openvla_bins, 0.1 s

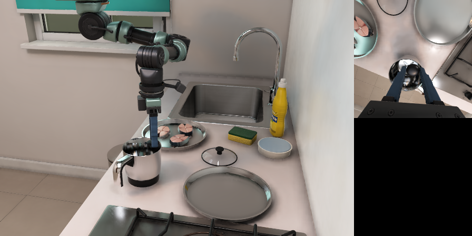R -68 62 982, 0 91 41, 16 41 -90, 37. Camera 603, -1 -91 -41

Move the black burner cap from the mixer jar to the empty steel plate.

146 130 122 128 135 131 86
